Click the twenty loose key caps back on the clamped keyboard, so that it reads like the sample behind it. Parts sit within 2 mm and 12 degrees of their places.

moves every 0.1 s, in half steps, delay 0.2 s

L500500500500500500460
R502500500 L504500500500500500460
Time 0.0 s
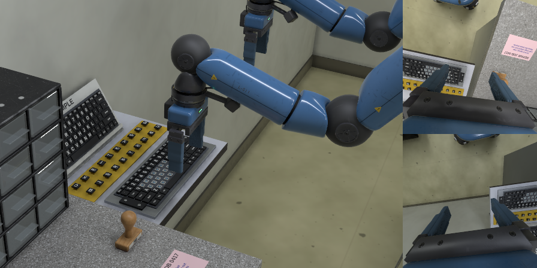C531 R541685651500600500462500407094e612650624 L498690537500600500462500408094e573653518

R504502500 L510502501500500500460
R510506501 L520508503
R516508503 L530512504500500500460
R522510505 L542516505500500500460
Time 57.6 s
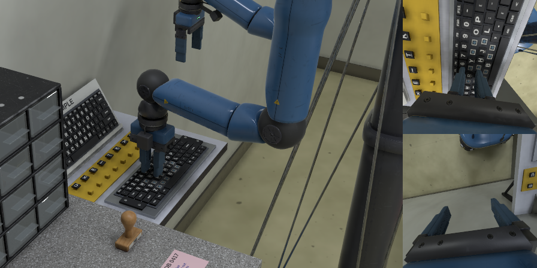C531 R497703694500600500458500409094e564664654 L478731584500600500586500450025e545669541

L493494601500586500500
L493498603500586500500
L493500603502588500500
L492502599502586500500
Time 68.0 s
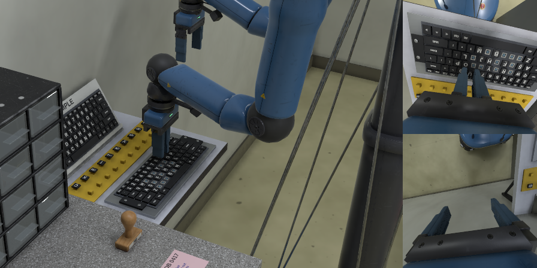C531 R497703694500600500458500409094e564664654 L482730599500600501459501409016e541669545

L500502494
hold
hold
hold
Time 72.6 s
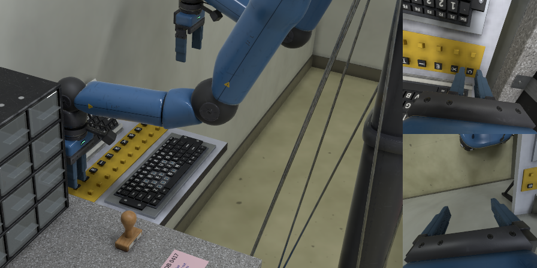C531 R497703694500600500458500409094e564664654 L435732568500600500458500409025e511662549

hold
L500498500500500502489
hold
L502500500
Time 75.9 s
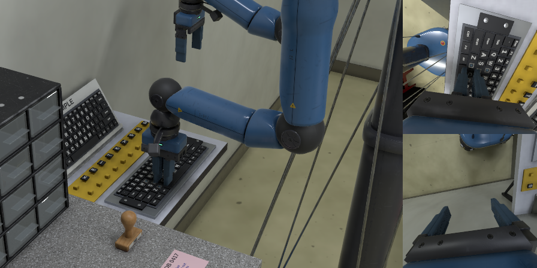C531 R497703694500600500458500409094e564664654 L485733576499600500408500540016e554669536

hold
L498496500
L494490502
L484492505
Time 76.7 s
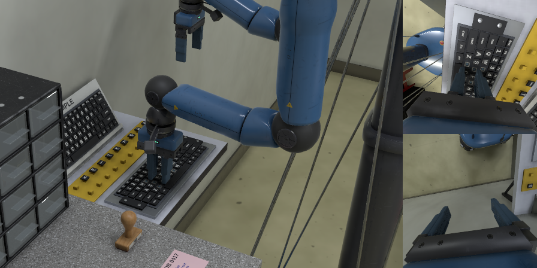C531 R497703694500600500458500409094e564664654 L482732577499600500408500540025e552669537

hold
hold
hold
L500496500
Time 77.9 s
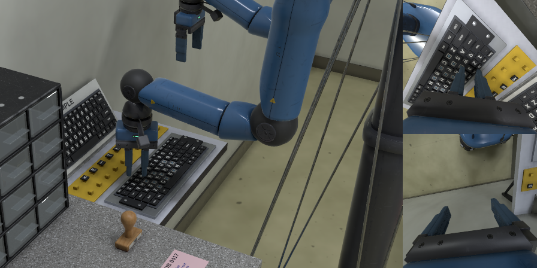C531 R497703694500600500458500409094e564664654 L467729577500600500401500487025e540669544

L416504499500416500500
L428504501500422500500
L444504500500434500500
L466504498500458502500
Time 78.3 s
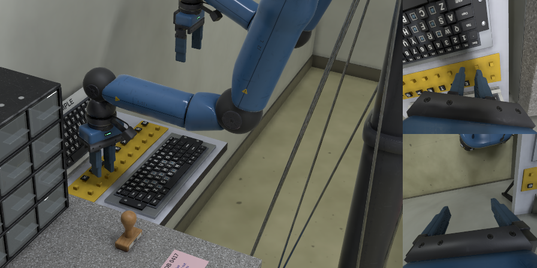C531 R497703694500600500458500409094e564664654 L447729577500600500430500429025e522666549

L484502501500480502500
L496502500
hold
hold
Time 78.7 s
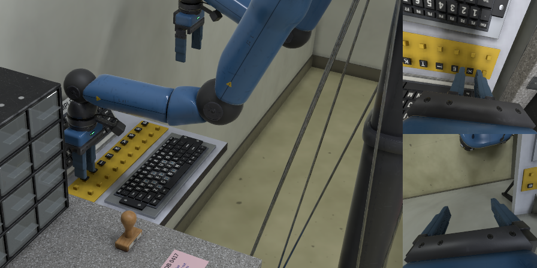C531 R497703694500600500458500409094e564664654 L438730577500600500458500409025e514663551

hold
L500512500
L500522500
L500516500
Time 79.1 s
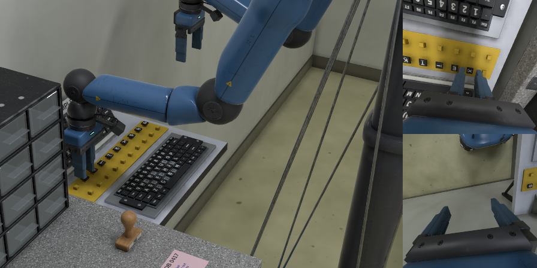C531 R497703694500600500458500409094e564664654 L438730577500600500458500409025e514663551

L500506500
L500502500
L502500500500500500489
hold
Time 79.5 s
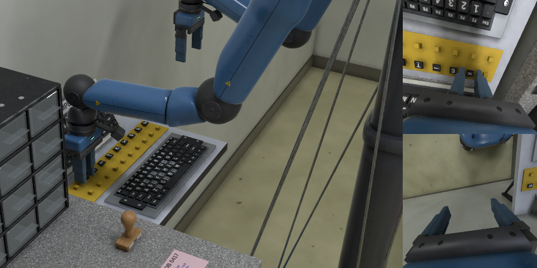C531 R497703694500600500458500409094e564664654 L438734577500600500458500409025e513663552

hold
hold
hold
hold
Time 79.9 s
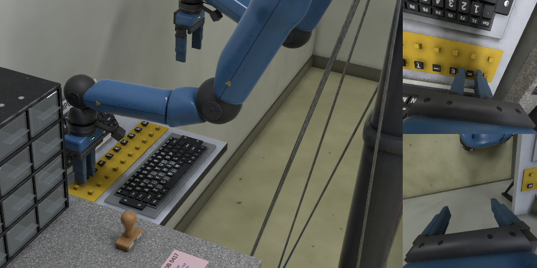C531 R497703694500600500458500409094e564664654 L438734577500600500458500409022e514663552

L500498500
L500490500
L504484500500506500500
L526482496500530500500
L552484493500556500500
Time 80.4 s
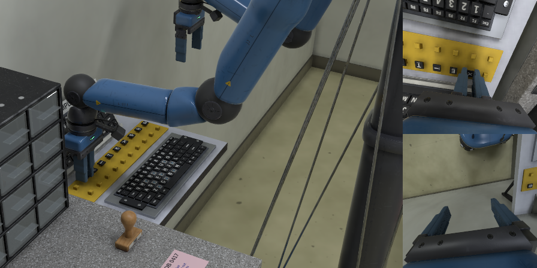C531 R497703694500600500458500409094e564664654 L438733577500600500458500409016e514663552

L574488491500572500500
L588490490500582500500
L591494488500586500500
L591498488500588500500
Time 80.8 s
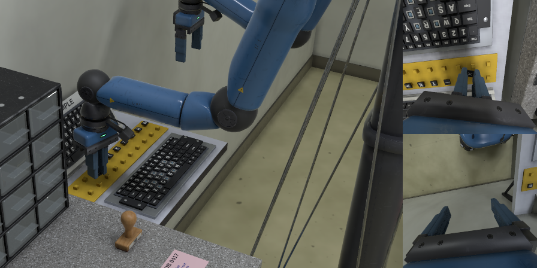C531 R497703694500600500458500409094e564664654 L448729576500600500428500431016e524667548

L591502488498588500500
L587506488498586500500
L576510491500578500500
L558510492500566498500
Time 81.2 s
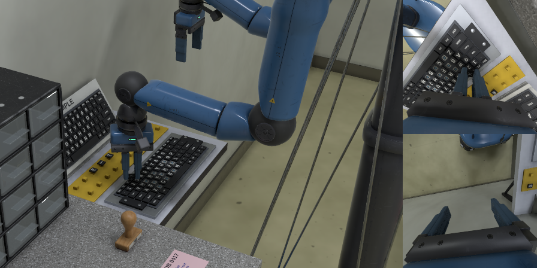C531 R497703694500600500458500409094e564664654 L469729573499600500400499491016e543669542

L536508496500542498500
L518506499500518500500
L506502500500506500500
hold
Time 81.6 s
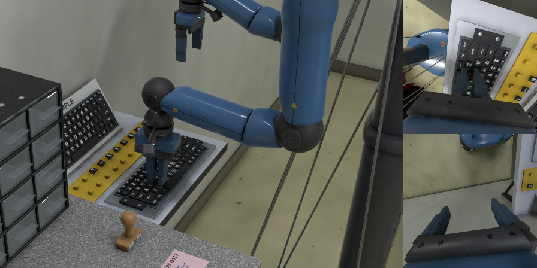C531 R497703694500600500458500409094e564664654 L482731571500600500408500539016e554669537

hold
L500500500
hold
L500506500
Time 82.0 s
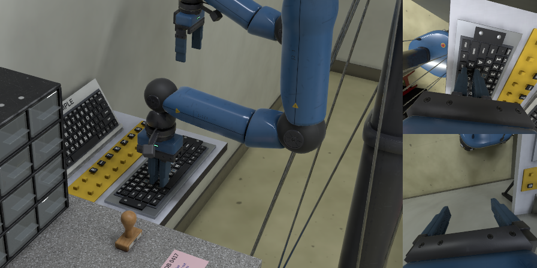C531 R497703694500600500458500409094e564664654 L483731571500600500409500542016e555669536

L500512500
L500510500
L500506500500500500509
hold
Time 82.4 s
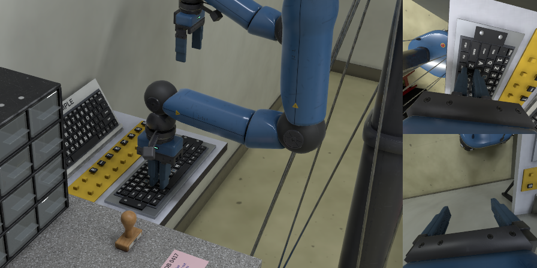C531 R497703694500600500458500409094e564664654 L483733571500600500409500541016e555669536

hold
hold
hold
hold
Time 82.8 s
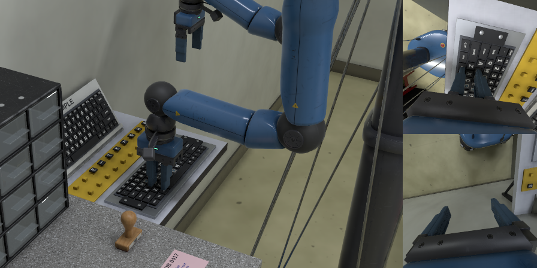C531 R497703694500600500458500409094e564664654 L483733571500600500409500541025e555669536

L502500500
L500496500
L494490502
L484492507
L479500509
L484508507
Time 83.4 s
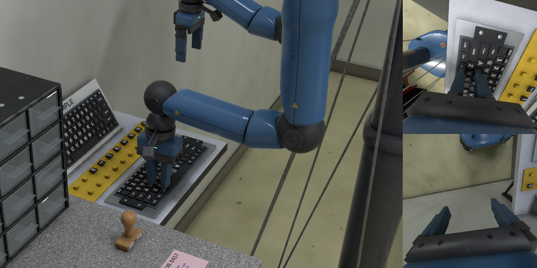C531 R497703694500600500458500409094e564664654 L483732572500600500409500541025e554669536

L494512502
L500508500
hold
hold
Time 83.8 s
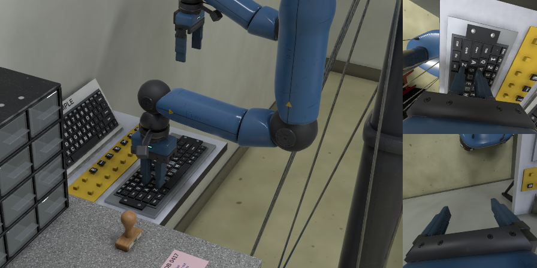C531 R497703694500600500458500409094e564664654 L479733573500600500409500541025e551669538

hold
L500498500
L496488500500494500500
L478480507500470500500
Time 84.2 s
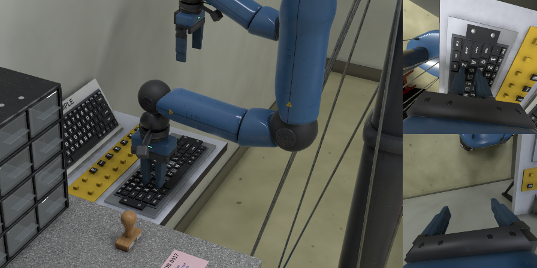C531 R497703694500600500458500409094e564664654 L479733573500600500409500541025e551669538

L459480515502446500500
L441484520502428500500
L427490523500416500500
L423494525500414500500
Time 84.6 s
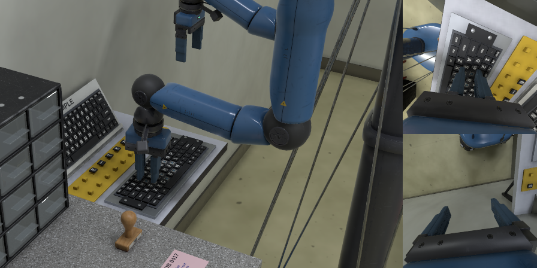C531 R497703694500600500458500409094e564664654 L475730575500600500402500520025e547669540

L423496525500414500500
L425500525500412500500
L427504525500414500500
L437504520500422500500
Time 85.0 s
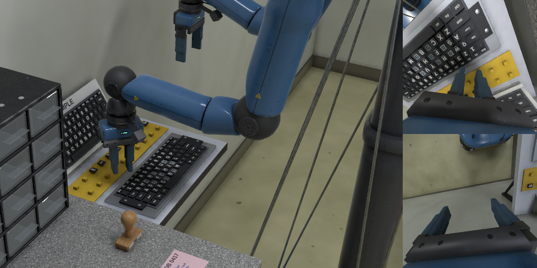C531 R497703694500600500458500409094e564664654 L458728580500600500410500456025e531668547

L451504515500434502500
L471504510500458502500
L486504505500480500500
hold
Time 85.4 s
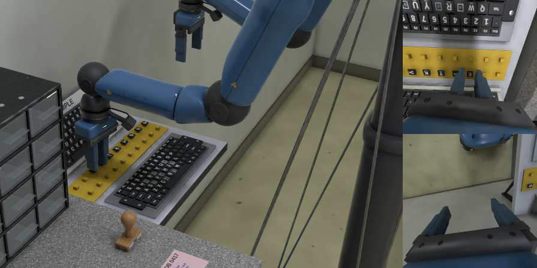C531 R497703694500600500458500409094e564664654 L444730584500600500450500413025e517664553

hold
hold
L500512500500498500500
L500522500500496500500
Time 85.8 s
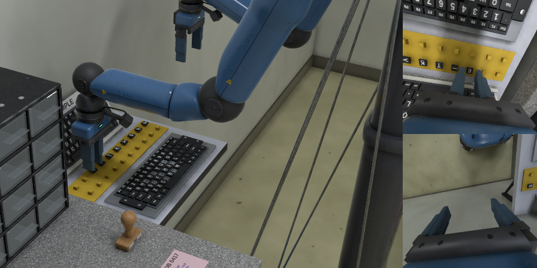C531 R497703694500600500458500409094e564664654 L442730585500600500458500409025e515663554

L500516500
L500508500
hold
hold
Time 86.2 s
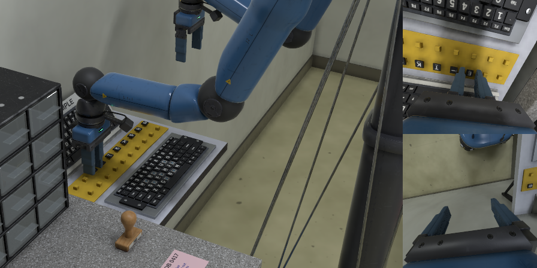C531 R497703694500600500458500409094e564664654 L442733585500600500460500408025e515663554

L500498500500500502490
hold
hold
hold
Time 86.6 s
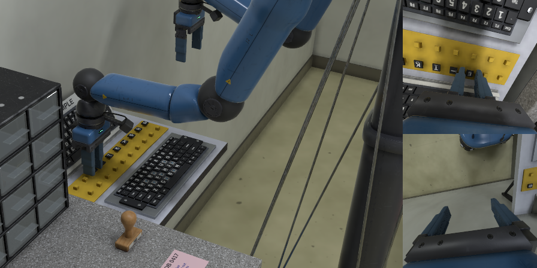C531 R497703694500600500458500409094e564664654 L442734585500600500460500408025e515663554

hold
L500500500500500500497
L500498500
L502490500500500500508
L506484500
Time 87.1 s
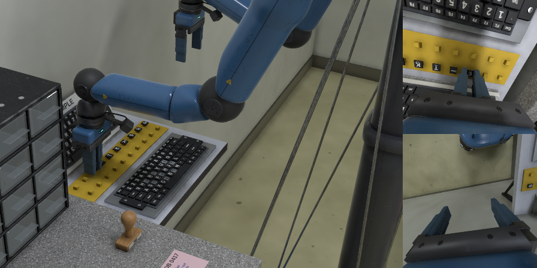C531 R497703694500600500458500409094e564664654 L442734585499600500460500408016e515663554

L526482492
L549480485
L569484481
L581490479500502498500
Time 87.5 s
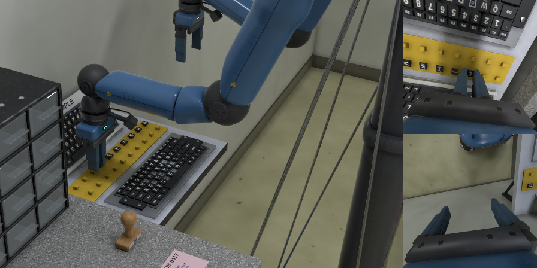C531 R497703694500600500458500409094e564664654 L446730584499600500460500408016e518664553

L587498476
L585504476
L573510481500502500500
L555512484
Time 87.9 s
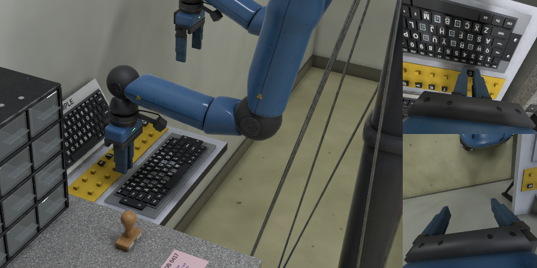C531 R497703694500600500458500409094e564664654 L464729579500600500459500409016e534669546

L533510490
L516506497
L506502500
hold
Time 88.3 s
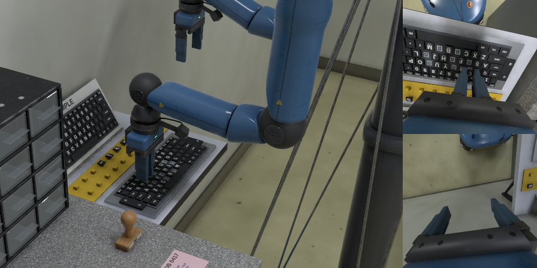C531 R497703694500600500458500409094e564664654 L475731576500600500458500409016e546669541

hold
hold
L500506500
L498512500
L498510500
